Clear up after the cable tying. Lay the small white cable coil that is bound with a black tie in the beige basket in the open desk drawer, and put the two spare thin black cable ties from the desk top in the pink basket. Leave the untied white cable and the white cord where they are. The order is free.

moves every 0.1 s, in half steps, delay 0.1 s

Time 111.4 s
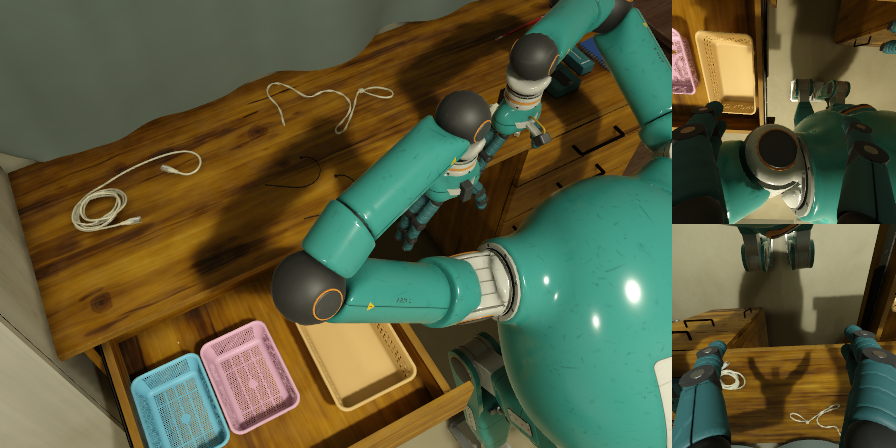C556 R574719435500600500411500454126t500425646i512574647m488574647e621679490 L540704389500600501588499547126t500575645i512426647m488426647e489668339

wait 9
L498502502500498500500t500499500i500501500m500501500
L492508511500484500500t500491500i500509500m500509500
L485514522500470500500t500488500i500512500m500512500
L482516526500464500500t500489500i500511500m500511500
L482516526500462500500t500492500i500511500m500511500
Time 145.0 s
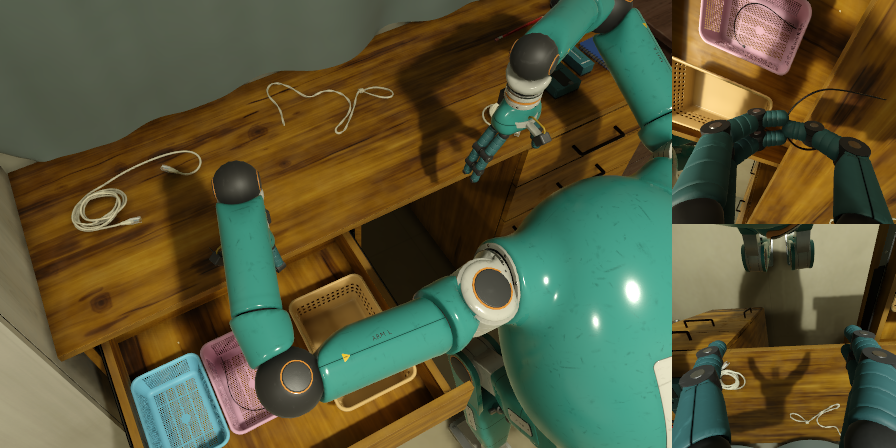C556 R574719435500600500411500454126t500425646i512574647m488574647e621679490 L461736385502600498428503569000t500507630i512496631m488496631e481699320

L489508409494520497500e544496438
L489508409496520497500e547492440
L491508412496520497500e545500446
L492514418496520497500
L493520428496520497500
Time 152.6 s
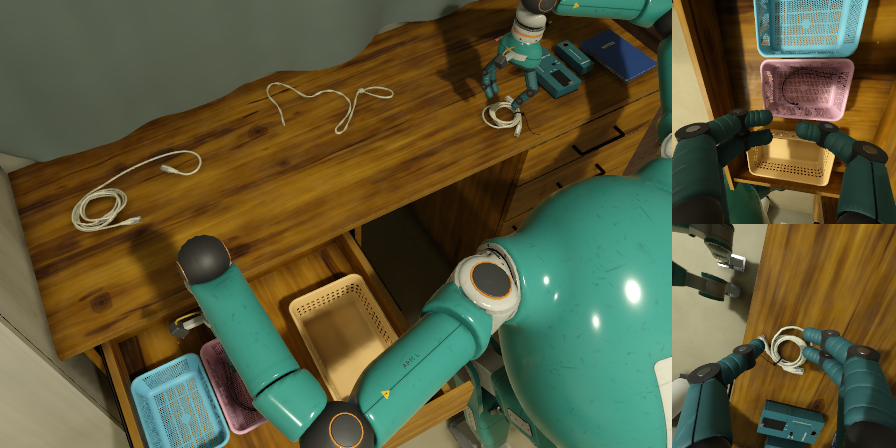C556 R586733491489599490429499570042t500470645i512528646m488528646e664693500 L454738348506599486459515590022t500520630i512481631m488481631e497696300

R515522551497536504500
R511524546497534504500
R508526540497532504500
R506530529498528502500
R503532521500522502500
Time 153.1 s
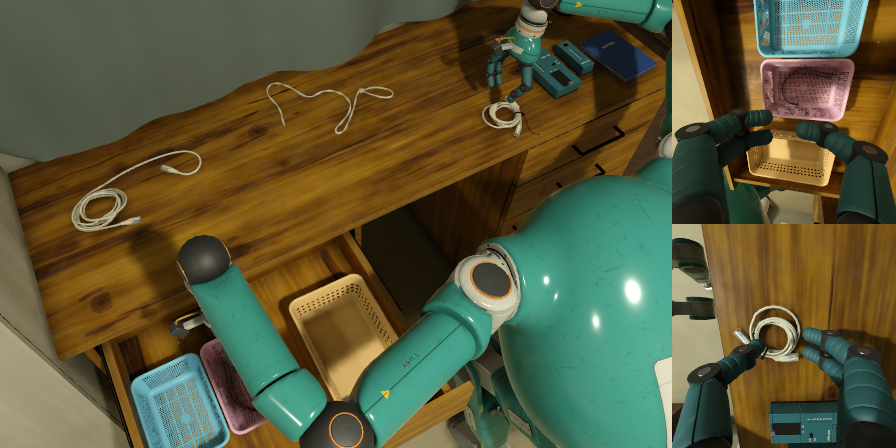C556 R589740503483598491455500589042t500470645i512528646m488528646e671697499 L454738348506599486459515590022t500520630i512481631m488481631e497696300

R500526510500516502500
R501512504
hold
hold
hold
R498502500500498500500
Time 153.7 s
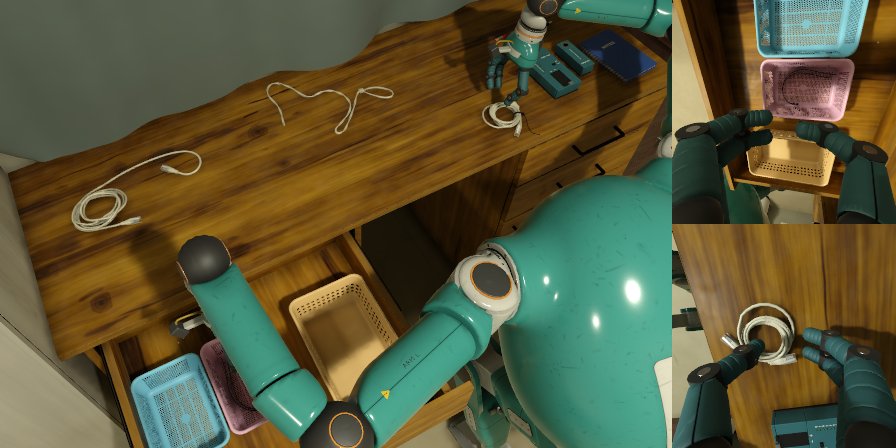C556 R589745506481598493463500593042t500470645i512528646m488528646e673699499 L454738348506599486459515590022t500520630i512481631m488481631e497696300

R498506502500496500500
R497510504500494500500
R495510503500494500500
R495510503500494500500
R497510504500494500500
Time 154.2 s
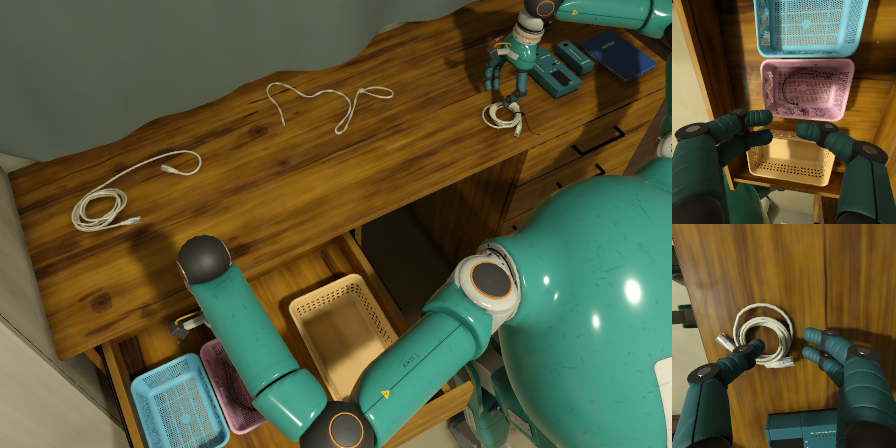C556 R588747506482598492459500591042t500470645i512528646m488528646e672700499 L454738348506599486459515590022t500520630i512481631m488481631e497696300

R498512502500496500500
R500512502e496498501
R500510500500498498500
R500510500
R500510500
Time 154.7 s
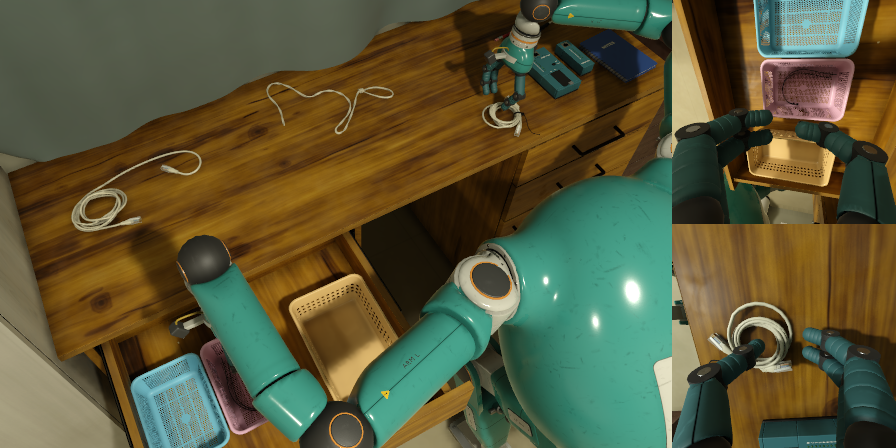C556 R588750507483598491456500590042t500470645i512528646m488528646e671700499 L454738348506599486459515590022t500520630i512481631m488481631e497696300

R500512500
R500512500
R500512500
R500510500
R500510500
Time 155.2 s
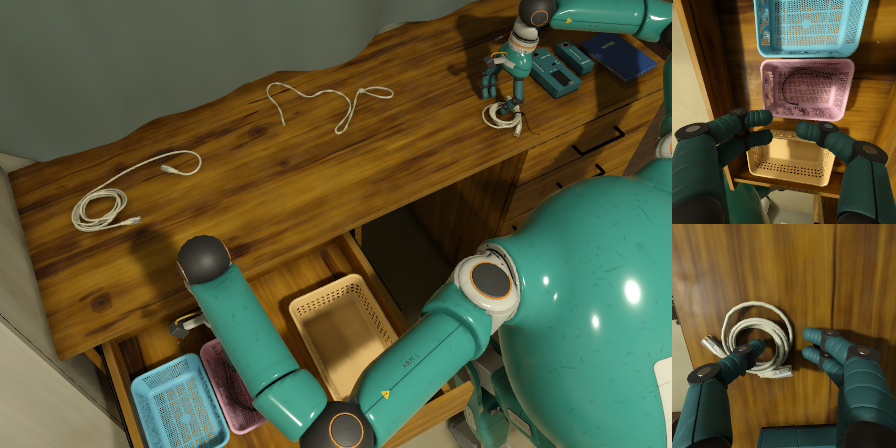C556 R588753507483598491456500590042t500470645i512528646m488528646e671702500 L454738348506599486459515590022t500520630i512481631m488481631e497696300

R500510500
R500512500
R500500500
Rm500501501
hold
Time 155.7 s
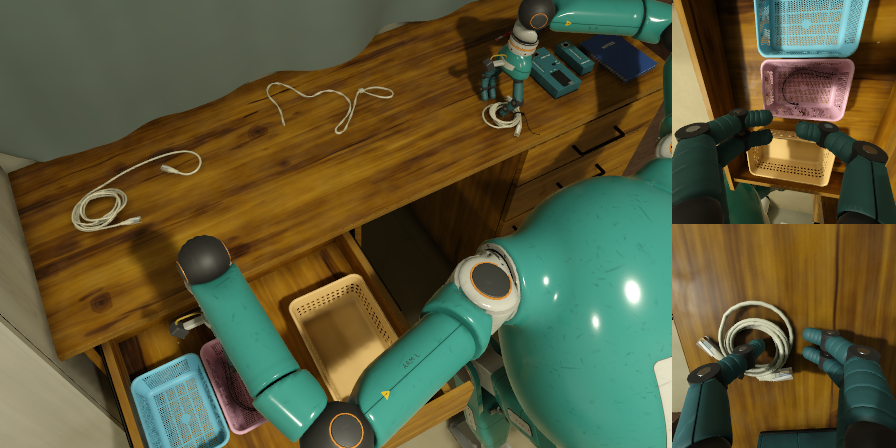C556 R588754507483598491456500590042t500470645i512528646m488529646e671703500 L454738348506599486459515590022t500520630i512481631m488481631e497696300

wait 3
Rt500501500i500499500m500499500
Rt500504500i500496500m500495500
hold
Rt500504500i500496500
Rt500504500i500496500m500495500
Rt500504500i500496500
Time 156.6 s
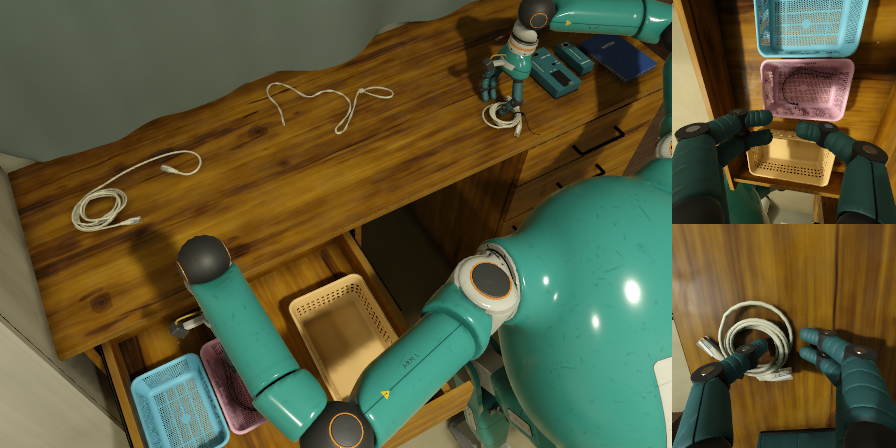C556 R588754507483598491456500590034t500474645i512525646m488525646e671703500 L454738348506599486459515590022t500520630i512481631m488481631e497696300

Rt500504500i500496500m500496500
Rt500504500i500496500m500496500
Rt500504500i500496500m500496500
Rt500504500i500496500m500496500
Rt500504500i500496500m500496500
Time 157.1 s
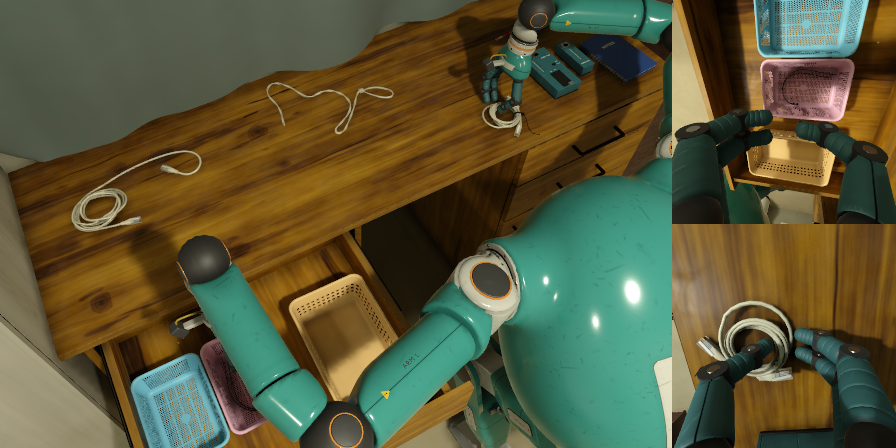C556 R588754507483598491456500590022t500480645i512519646m488519646e671703500 L454738348506599486459515590022t500520630i512481631m488481631e497696300

Rt500504500i500496500m500496500
Rt500504500i500496500m500496500
Rt500502500i500496500m500496500
Rt500499500i500496500m500501500
Ri500496500m500501500
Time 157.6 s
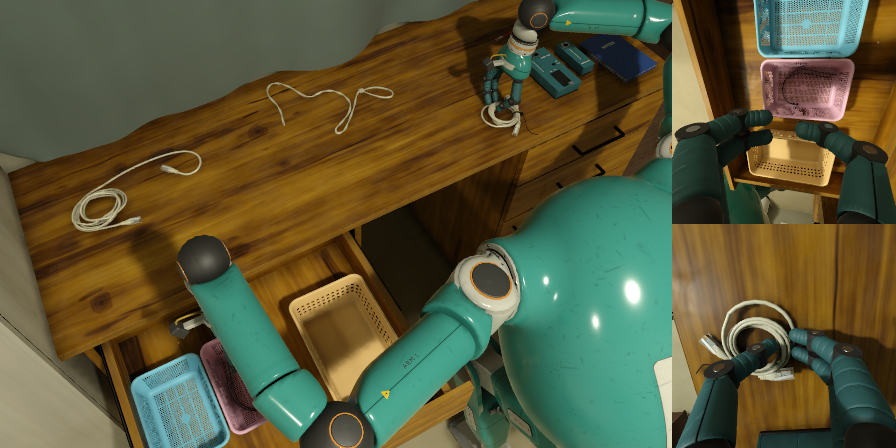C556 R588754507483598491456500590013t500484645i512513646m488516647e671702500 L454738348506599486459515590022t500520630i512481631m488481631e497696300

Ri500496500
Ri500499500
Rt500505498i500498499m500496499
Rt500506498i500498499
Ri500497499
Rm500497499
hold
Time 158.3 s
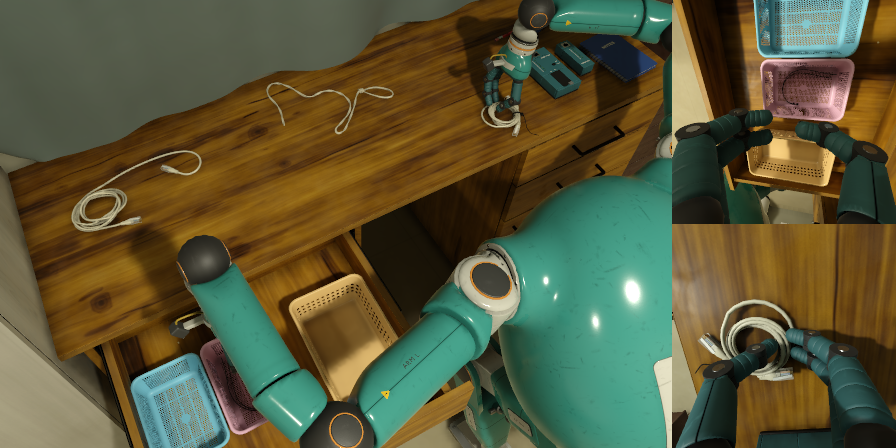C556 R588754507483598491456500590011t500485645i512510646m488515646e671703500 L454738348506599486459515590022t500520630i512481631m488481631e497696300

hold
R500488500
R500476500
R500470500i500496498m500497499
R498468500t500504499i500495498m500496499
R495466495t500505499
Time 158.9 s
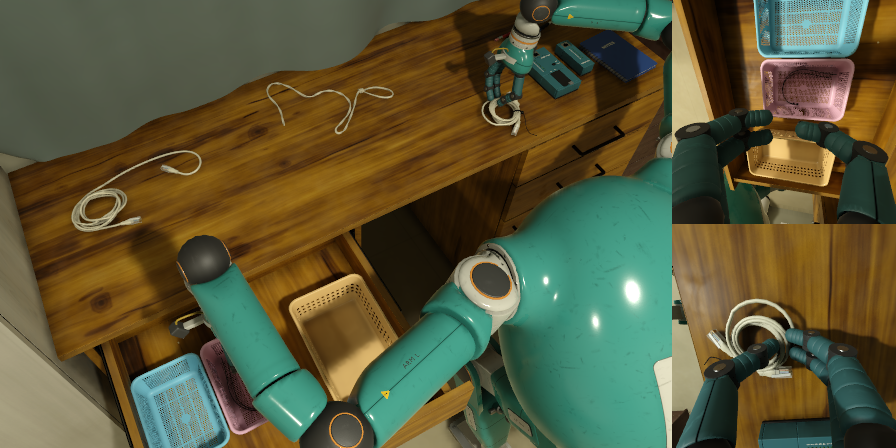C556 R588749507483598491456500590008t500486644i512510646m488513646e671701500 L454738348506599486459515590022t500520630i512481631m488481631e497696300

R491466491t500506498i500494498
R490462488t500507497i500492497m500497499
R488462488t500507498i500494498m500495499
R491478493t500505499i500497499m500495499
R496494497500500500500t500497503i500502503m500501502
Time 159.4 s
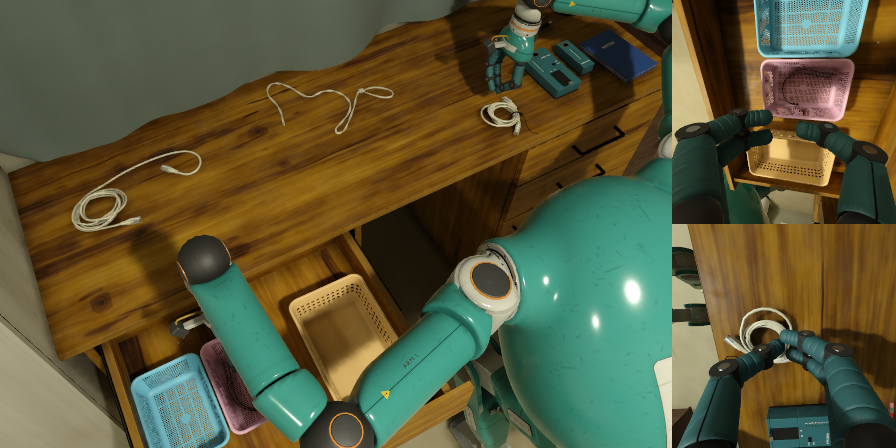C556 R585739504483598491456500590000t500493642i512504644m488508645e668698500 L454738348506599486459515590022t500520630i512481631m488481631e497696300

Rt500499503i500500502m500500502
Ri500500502m500499502
Rt500498501i500505501m500502501
Rt500488500i500514500m500511500
Rt500485500i500521500m500515500
Rt500475500i500525500m500520500
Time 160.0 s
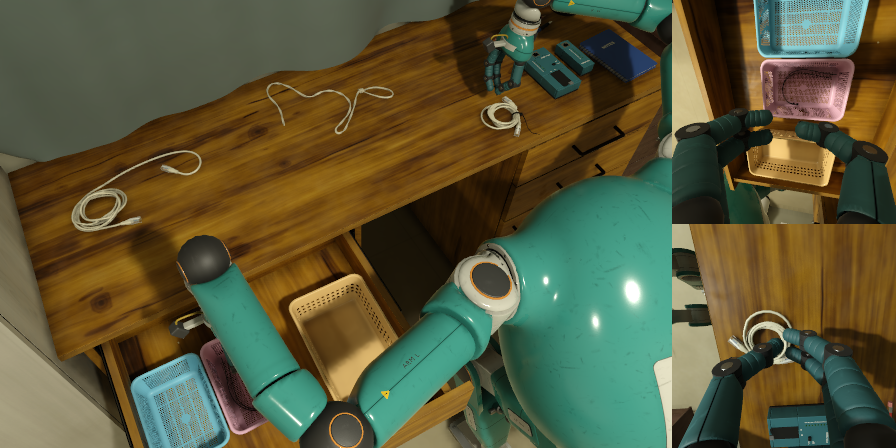C556 R585739504483598491456500590004t500489646i512509647m488511647e668697500 L454738348506599486459515590022t500520630i512481631m488481631e497696300

Rt500472500i500527500m500523500
Rt500475501i500529500m500529500
Rt500473500i500527500m500525501
Rt500471499i500529499m500532499
Rt500474499i500520500m500523500
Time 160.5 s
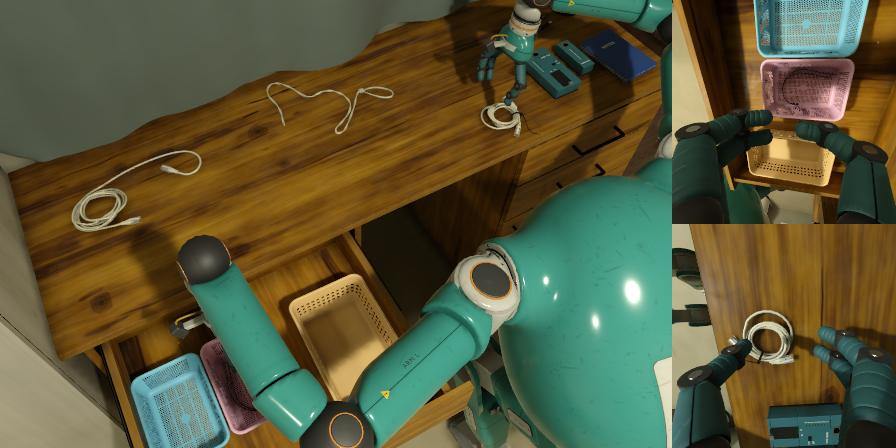C556 R585739504483598491456500590080t500451647i512549647m488546648e668697500 L454738348506599486459515590022t500520630i512481631m488481631e497696300

hold
Ri500506500m500507500
Ri500505499m500506499
R502502498500504498500t500507500i500497499m500497499
R507508493503518492500t500511500i500496500m500494500
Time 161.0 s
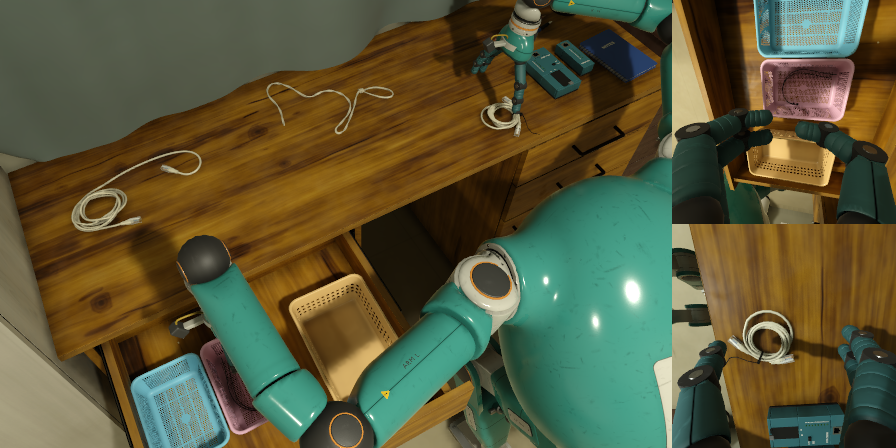C556 R585739504483598491456500590126t500425646i512572647m488572647e668697500 L454738348506599486459515590022t500520630i512481631m488481631e497696300

R512514488504530486500t500506500i500495500m500496500
R514518486504534484500t500502500i500496500m500496500
R514518486504532484500t500501500i500496500
R514520488504530486500m500497499
R510522489502526488500m500499500
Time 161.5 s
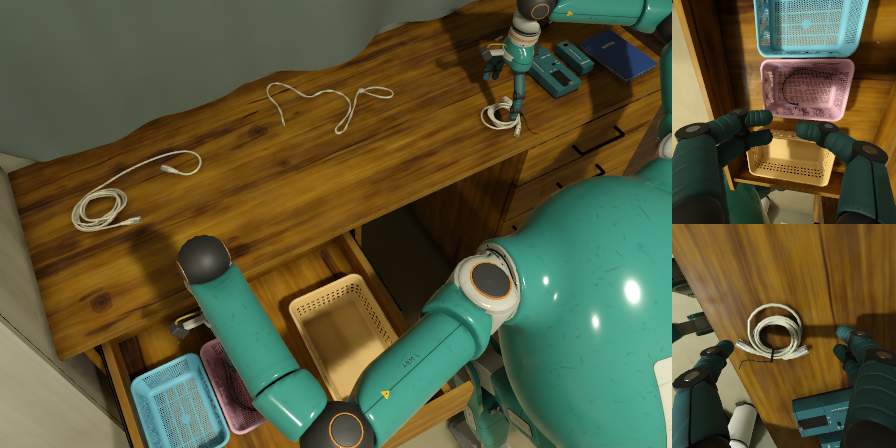C556 R589743501493600498480500598113t500434646i512565647m488564647e666696500 L454738348506599486459515590022t500520630i512481631m488481631e497696300

R505526493501520490500t500498499m500501499
R503526494501514494500t500502500i500498500m500498500
Rt500500499i500500499m500500499
Rt500501500m500501500
R500500500i500501500m500501500
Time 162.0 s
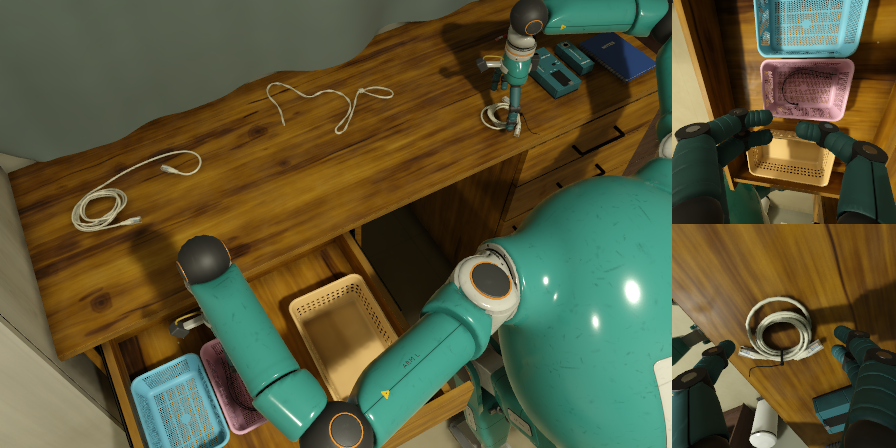C556 R590749499500600500497500600110t500436646i512562647m488562647e665698500 L454738348506599486459515590022t500520630i512481631m488481631e497696300

hold
R500502500
R500506502
R500510502498500498500
R500510502
R498510502
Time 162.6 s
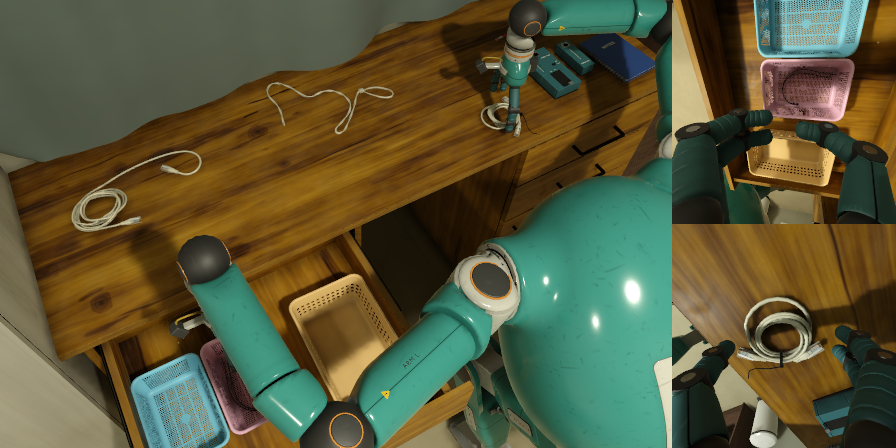C556 R590750500501600499497501600111t500435646i512563647m488563646e664698501 L454738348506599486459515590022t500520630i512481631m488481631e497696300

R498510500
R500510500
R500510500
R500510500
R500510500
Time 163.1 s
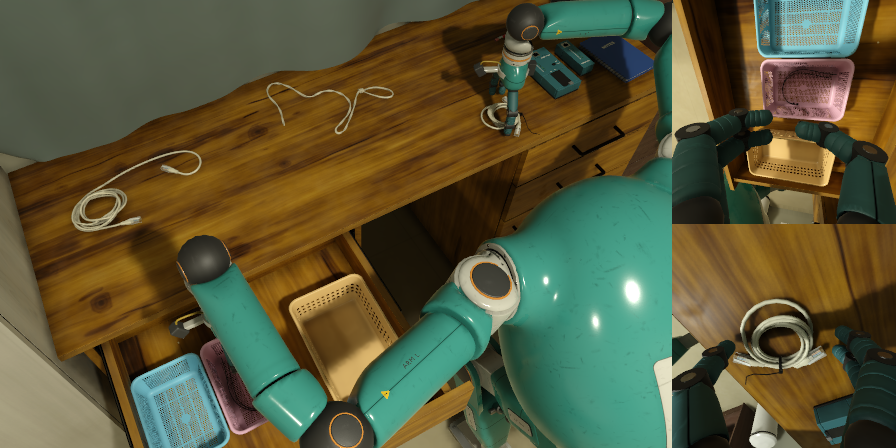C556 R590753500501600500497500600111t500436646i512563647m488563646e664699501 L454738348506599486459515590022t500520630i512481631m488481631e497696300

R500510500
R500510500
R500510500
R500510500
R500500500i500499500
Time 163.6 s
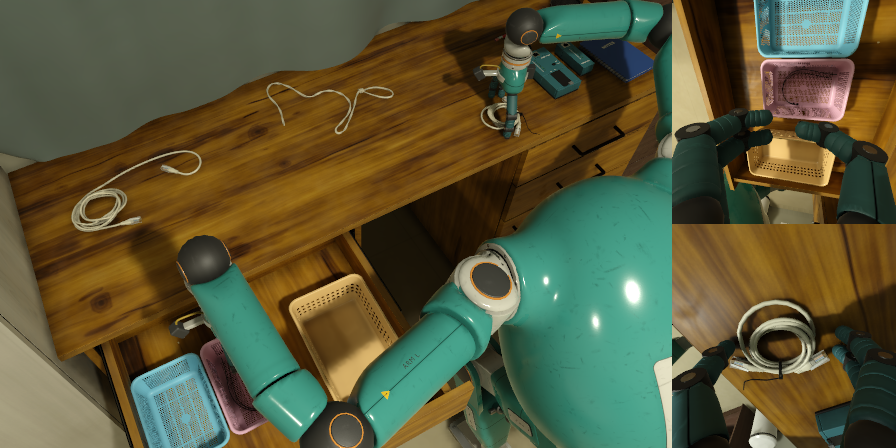C556 R590755500500600500497500600111t500436646i512564647m488563646e664701501 L454738348506599486459515590022t500520630i512481631m488481631e497696300

hold
hold
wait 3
Rt500505500i500495500m500495500
hold
Ri500495500m500495500
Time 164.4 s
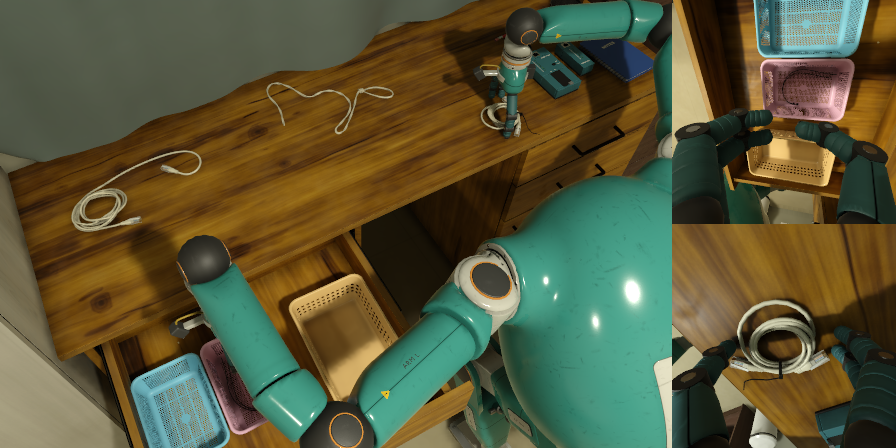C556 R590755500501600500497500600106t500438646i512561646m488561646e664701501 L454738348506599486459515590022t500520630i512481631m488481631e497696300

R500500500t500502500i500494500m500494500
Rt500502500i500494500m500494500
Rt500502500i500494500m500494500
Rt500503500i500494501m500494501
Rt500503500i500494501m500494501
Rt500503500i500494500m500494500
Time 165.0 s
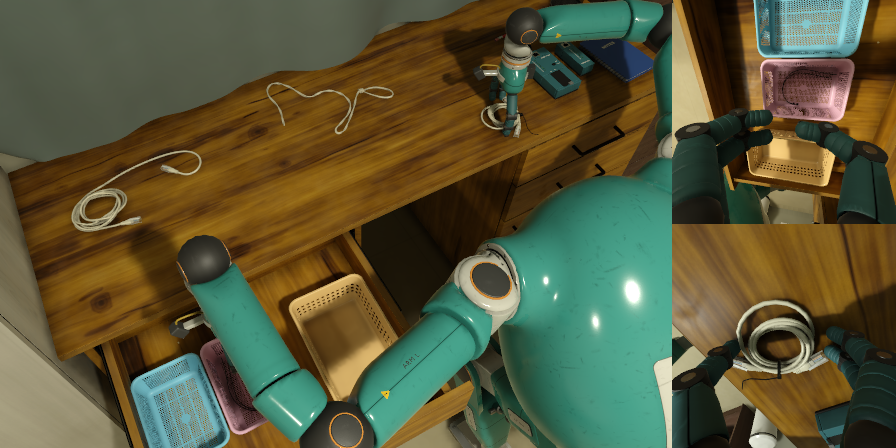C556 R590755500501600500497500600094t500443646i512553646m488553646e664701501 L454738348506599486459515590022t500520630i512481631m488481631e497696300

Rt500498500m500501500
Ri500495500m500501500
Ri500495500m500502500
Ri500495500
Ri500495500
Ri500495500
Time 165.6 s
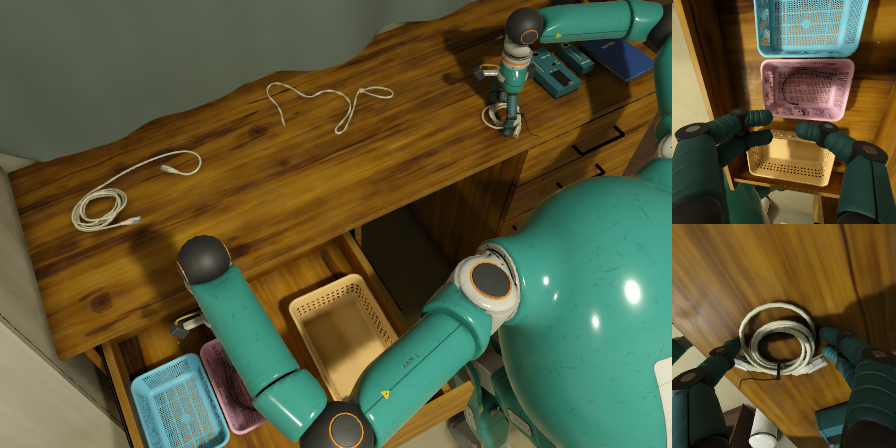C556 R590755500501600500497500600090t500442646i512545646m488551647e664701501 L454738348506599486459515590022t500520630i512481631m488481631e497696300

Ri500495500
Ri500495500
Ri500495500
Ri500495500
Ri500495500
Ri500495500
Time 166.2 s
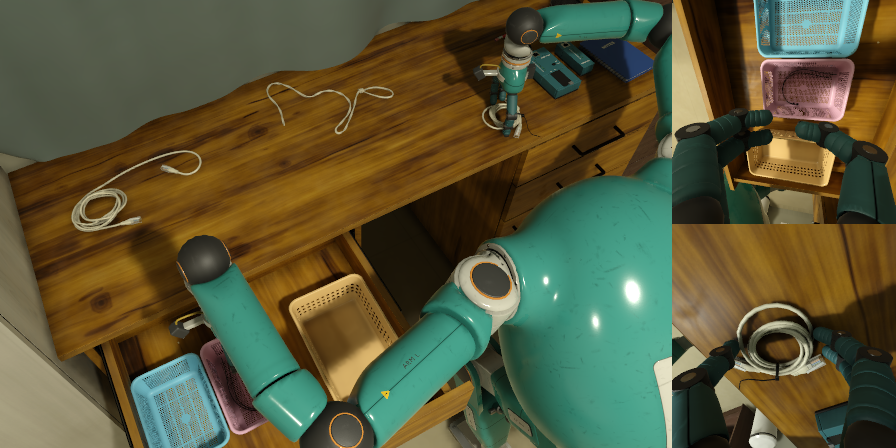C556 R590755500501600500497500600087t500441646i512539646m488552647e664701501 L454738348506599486459515590022t500520630i512481631m488481631e497696300

Ri500495500
hold
Rt500509500i500498500m500497500
Rt500517500i500493499m500492500
Rt500522499i500488498m500487500
Rt500520499i500484498m500487500
Rt500521499i500481497m500486500
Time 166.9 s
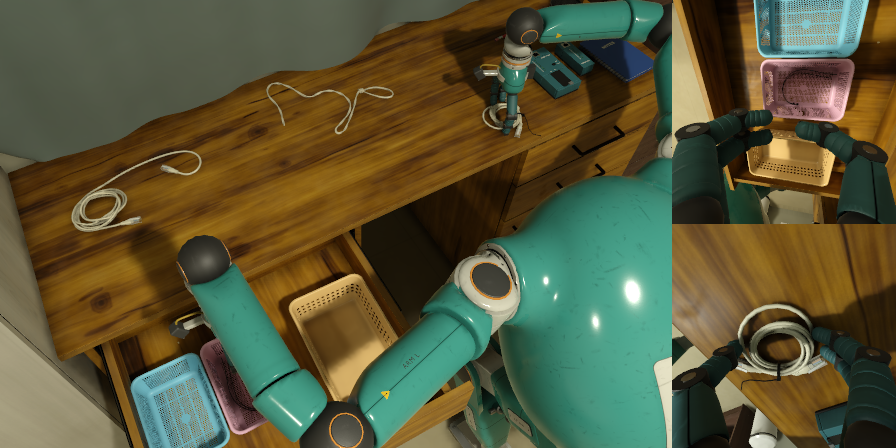C556 R590755500501600500497500600080t500447645i512539646m488549647e664701501 L454738348506599486459515590022t500520630i512481631m488481631e497696300

Rt500516500i500484498m500489500
Rt500511500i500487499m500493500
Rt500508500i500491499m500497500
R500498500
R500488500
R500476500
R500472500t500509500i500494500m500495500
R498472498t500507500i500496500m500494500
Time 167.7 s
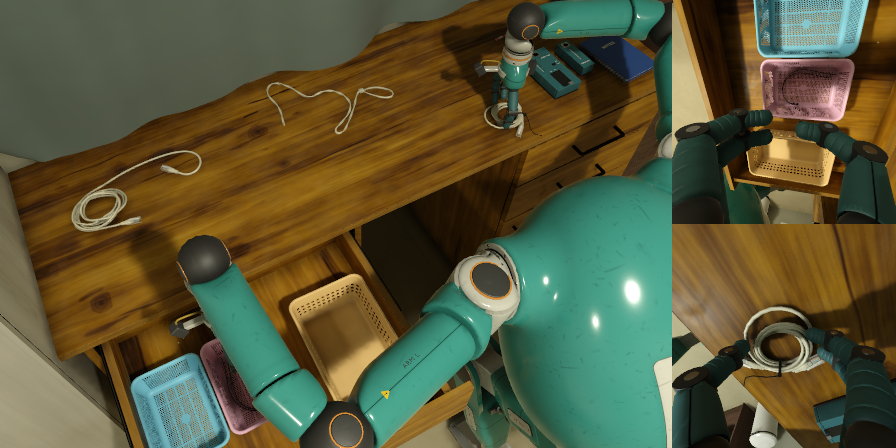C556 R590751500500600499497501600067t500454645i512531645m488545647e664699501 L454738348506599486459515590022t500520630i512481631m488481631e497696300

R494470497t500508500i500495500m500493500
R493472495t500505500i500496501
R494486497500502500500t500505500i500497501m500495500
Rt500505500i500496501m500495500
Rt500505500i500495500m500495500
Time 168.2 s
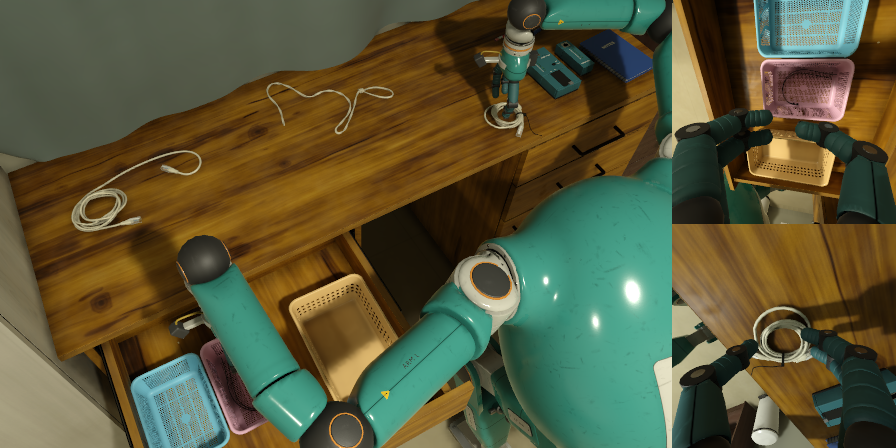C556 R589745499500600500497500600052t500463645i512526647m488537647e663697501 L454738348506599486459515590022t500520630i512481631m488481631e497696300

R500500500t500505500i500495500m500495500
Rt500505500i500495500m500495500
Rt500505500i500495500m500495500
Rt500504500i500495500m500495500
Rt500504500i500495500m500495500
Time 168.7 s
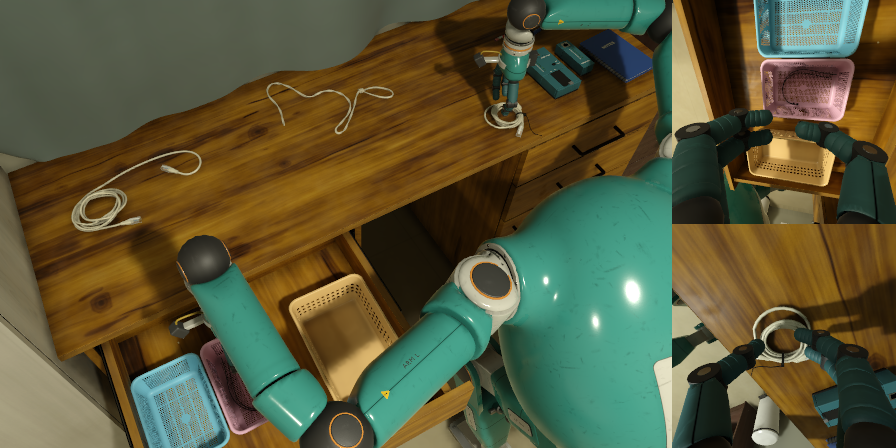C556 R589745499500600500498500600037t500471645i512518647m488530647e662697501 L454738348506599486459515590022t500520630i512481631m488481631e497696300

Rt500504500i500495500m500495500
Rt500504500i500495500m500495500
Rt500504500i500495500m500495500
Rt500504500i500495500m500495500
Rt500504500i500495500m500495500
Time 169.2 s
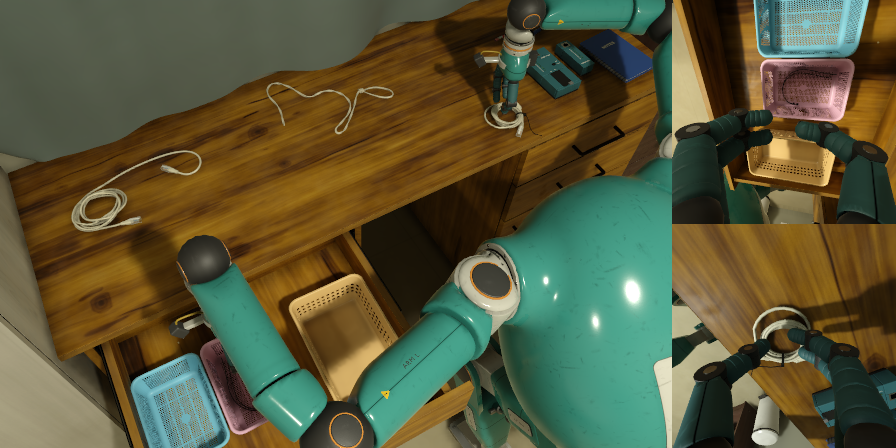C556 R589745499500600500497500600024t500477645i512511647m488523647e662697501 L454738348506599486459515590022t500520630i512481631m488481631e497696300

Rt500504500i500495500m500495500
Rt500504500i500495500m500495500
Rt500504500m500495500
Rt500504500m500495500
Rt500504501m500495500
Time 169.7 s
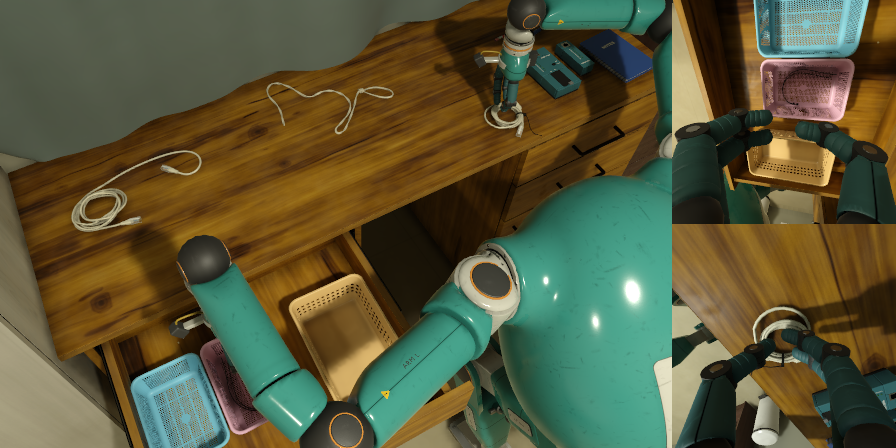C556 R589745499500600500497500600011t500483645i512505647m488516647e662697501 L454738348506599486459515590022t500520630i512481631m488481631e497696300

Rt500504500m500495500
Rt500505500m500495500
Rt500506500m500494500
Rt500501501i500503501m500499501
Rt500483506i500520506m500517505
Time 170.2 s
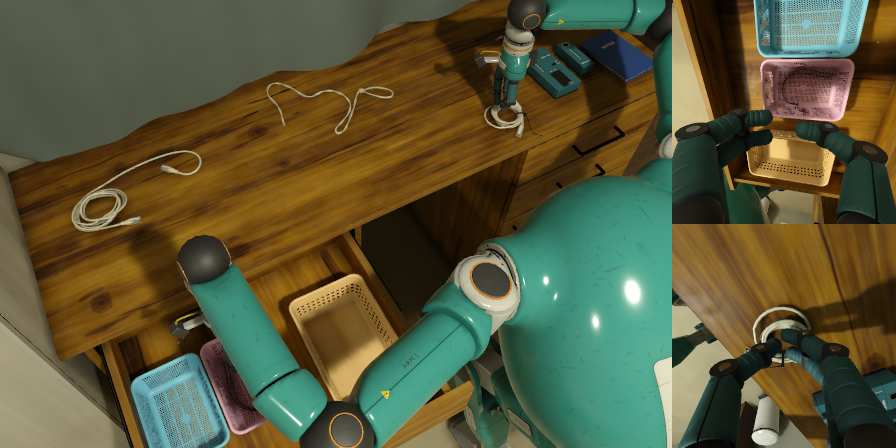C556 R589745499500600500497500600000t500490646i512504647m488509647e662697501 L454738348506599486459515590022t500520630i512481631m488481631e497696300

Rt500462507i500539506m500533506
Rt500450502i500559499m500554500
Rt500456496i500543498m500542498
Rt500471493i500526496m500526496
Rt500484494i500516495m500518495
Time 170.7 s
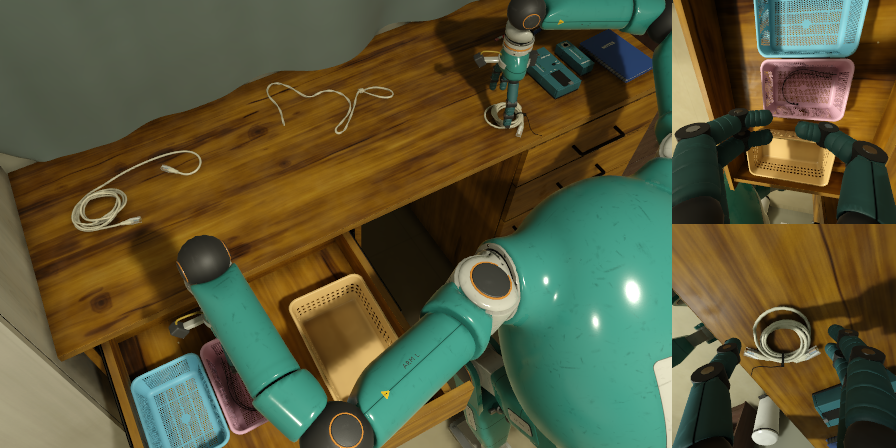C556 R589745499500600500497500600109t500436650i512561651m488561651e662697501 L454738348506599486459515590022t500520630i512481631m488481631e497696300

Rm500511496
hold
hold
R499502506500492500500t500511500i500493499m500493499
R500502510500482500500t500513500i500488500m500488500
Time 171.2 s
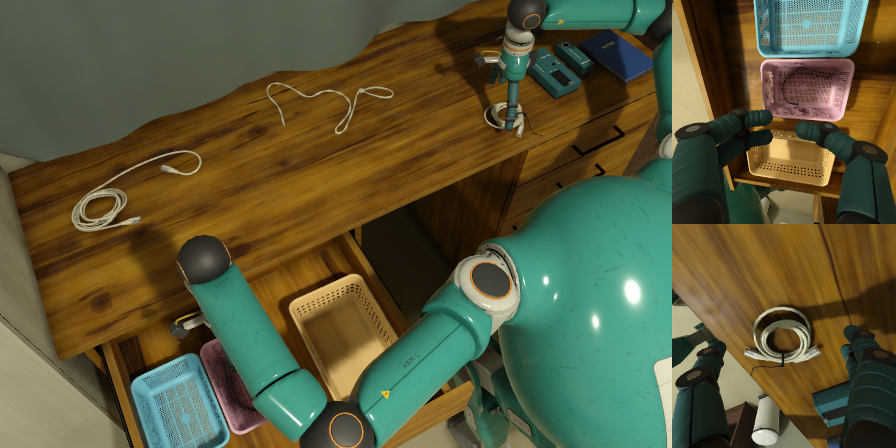C556 R589745499500600500497500600126t500425645i512573647m488573647e662697501 L454738348506599486459515590022t500520630i512481631m488481631e497696300

R500504512500480500500t500512500i500489500m500488500
R500504514500480500500t500508500i500489500m500489500
R500504514500480500500t500506500i500489500m500489500
R500502512500480500500t500505500i500489500m500488500
R500502512500480500500t500505500i500489500m500488500
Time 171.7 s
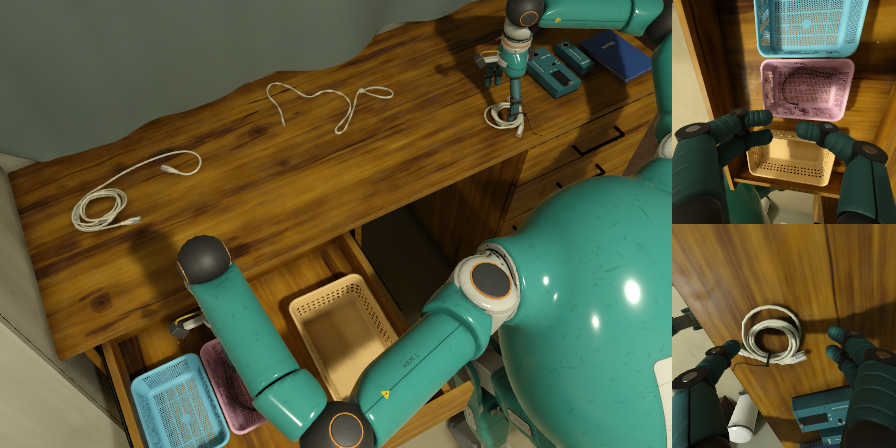C556 R589746503500600499478501597094t500443646i512554647m488554647e662698501 L454738348506599486459515590022t500520630i512481631m488481631e497696300

R500504512502480500500t500507500i500489496m500488495
R500504510502480500500t500508499i500488491m500488490
R500506510500480502500t500508500i500487485m500487485
R501508508500484500500t500509496i500489488m500489489
R501510504500490500500t500509493i500490493m500490494
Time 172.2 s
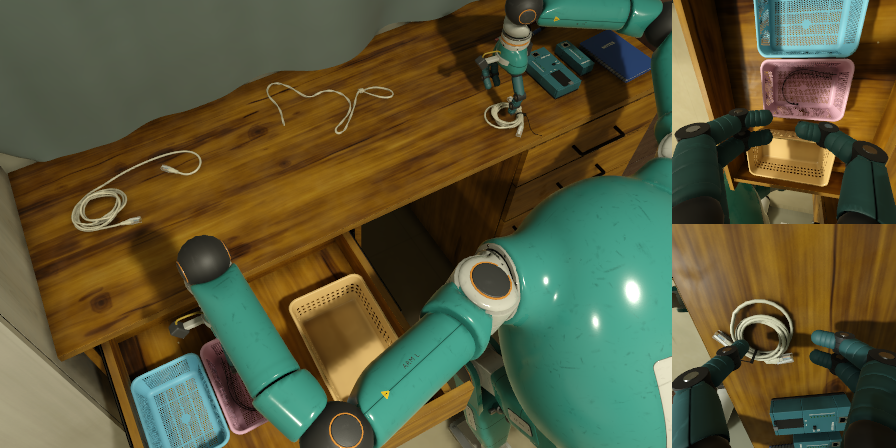C556 R589748506500600500459500591064t500453645i512534635m488533635e663700501 L454738348506599486459515590022t500520630i512481631m488481631e497696300

R500512500500492500500t500509489i500491497m500492498
R500512500500492500500t500512487i500496499
Rt500510491i500496500
Rt500508495i500498500
Rt500506499
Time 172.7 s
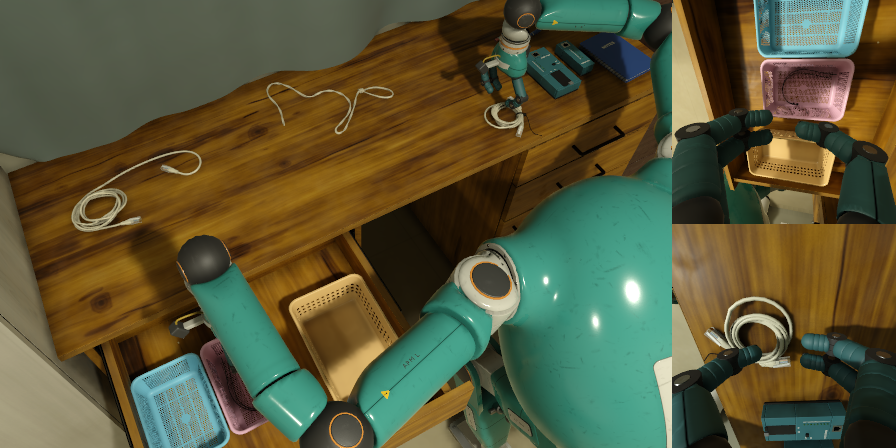C556 R589750506500600500454500589037t500470630i512524631m488524631e663701501 L454738348506599486459515590022t500520630i512481631m488481631e497696300

Rt500499503
Rt500503500
hold
hold
R500502500
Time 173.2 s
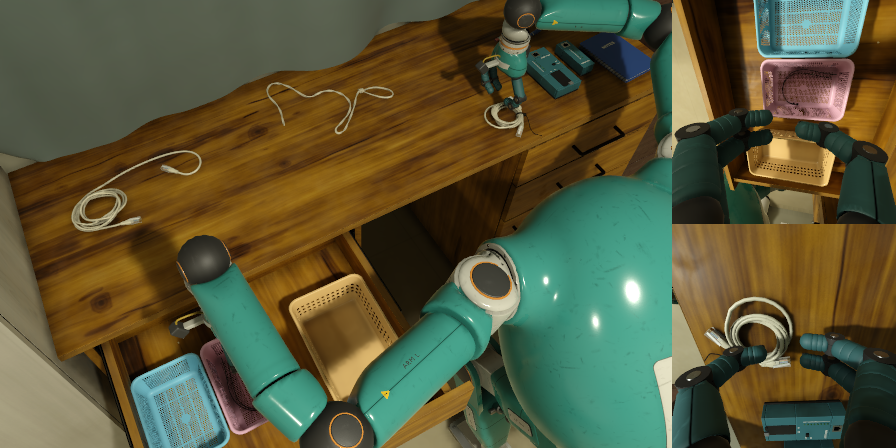C556 R589750506500600500454500589032t500475630i512524631m488524631e663701501 L454738348506599486459515590022t500520630i512481631m488481631e497696300

hold
hold
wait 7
R500502500500502500500
R500506500500506500500
R502510502500510500500
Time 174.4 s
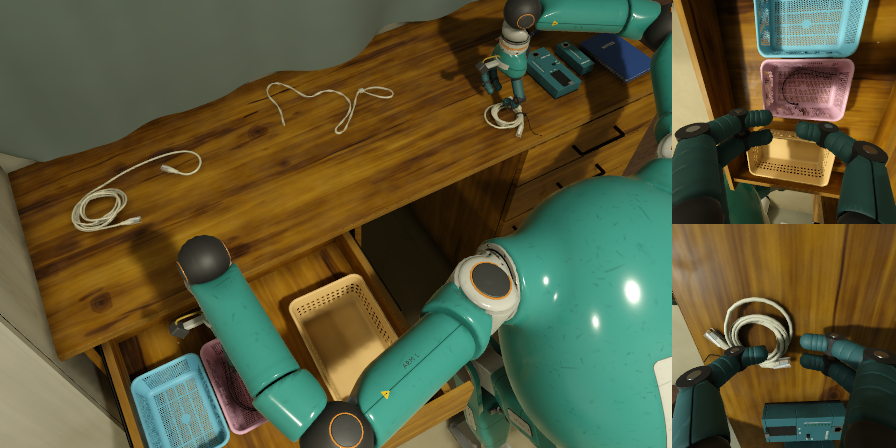C556 R589751506500600500455500589031t500475629i512524631m488524631e663701501 L454738348506599486459515590022t500520630i512481631m488481631e497696300

R502510502500512500500
R502510500500512500500
R500510500500510500500
R500510502
R500510500
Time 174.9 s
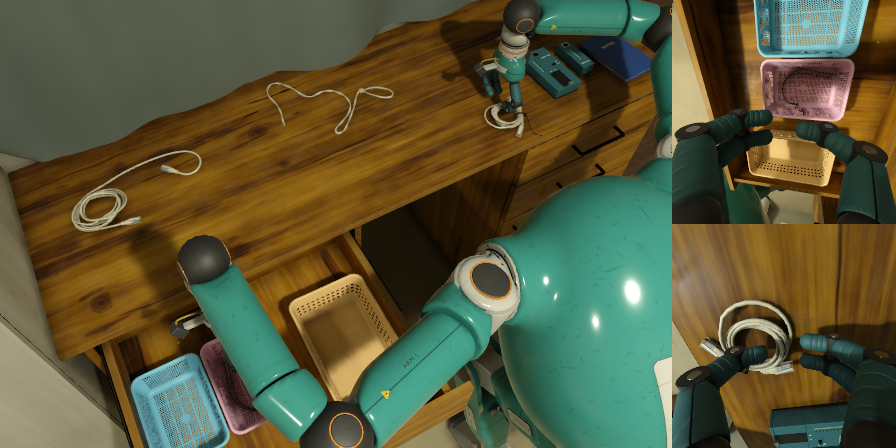C556 R589753506500600500464500593031t500475629i512524631m488524631e663702501 L454738348506599486459515590022t500520630i512481631m488481631e497696300

R500510500
R500510500
R500510500
R500510500
R500510500
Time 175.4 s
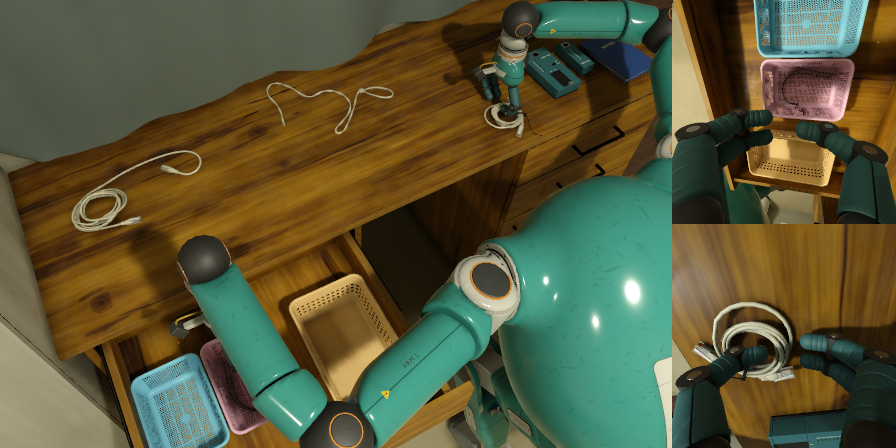C556 R589756506500600500464500593031t500475629i512524631m488524631e663704501 L454738348506599486459515590022t500520630i512481631m488481631e497696300

R500510500
R500510500
R500510500e500498500
R500510500e500498500
R500510500e500502500
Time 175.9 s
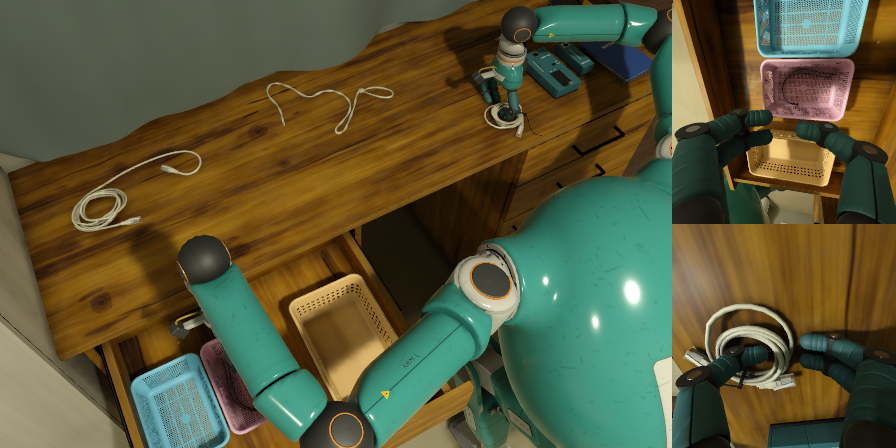C556 R589759506500600500464500593031t500475629i512523631m488523631e663704502 L454738348506599486459515590022t500520630i512481631m488481631e497697300

R500500500 L500500500
hold
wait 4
Rt500502500i500498500m500498500
Rt500504500i500495500m500495500
Rt500504500
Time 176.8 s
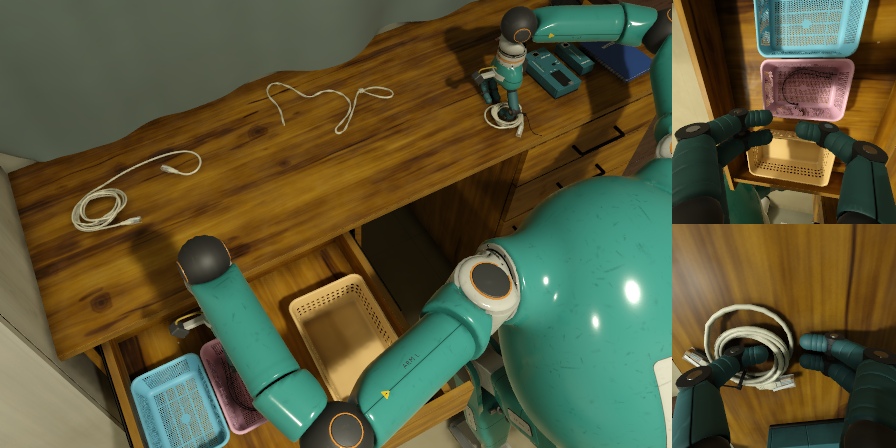C556 R589759506500600500464500593030t500476629i512523631m488523631e663704502 L454738348506599486459515590022t500520630i512481631m488481631e497696300

Rt500504500i500495500m500495500
Ri500495500m500495500
Rt500503500i500495500m500495500
R500502500t500503500i500495500m500495500
Rt500499500i500495500m500501500
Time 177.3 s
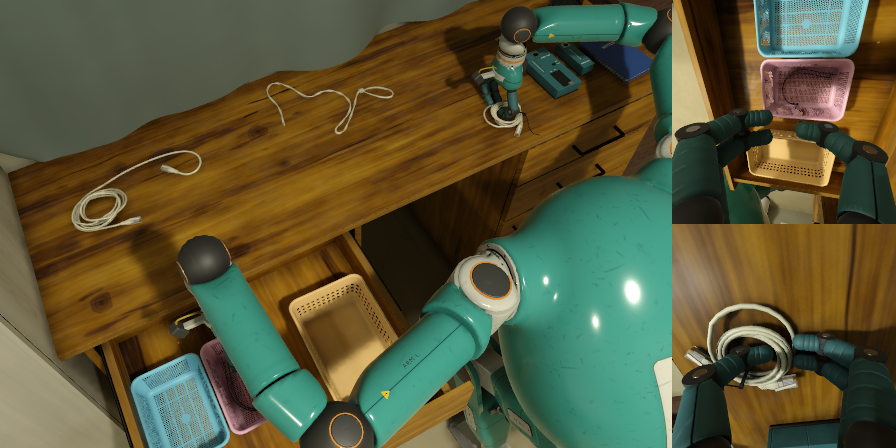C556 R589759506500600500464500593018t500481630i512515631m488516631e663704502 L454738348506599486459515590022t500520630i512481631m488481631e497696300

Ri500498500m500501500
Rt500502499i500499499m500498499
Rt500505498i500499499m500496499
hold
R500502500i500497499m500496499
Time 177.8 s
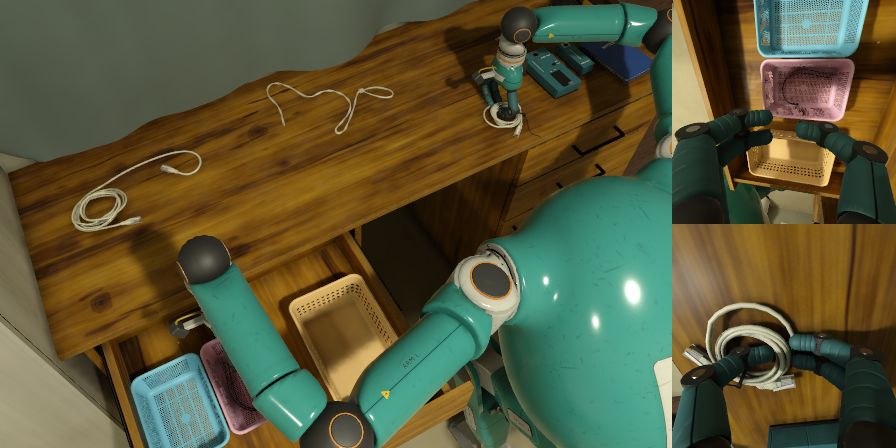C556 R589759506500600500464500593016t500481629i512513630m488515630e663704502 L454738348506599486459515590022t500520630i512481631m488481631e497696300

hold
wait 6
R500494500
R500488500
R500484500
R500484500
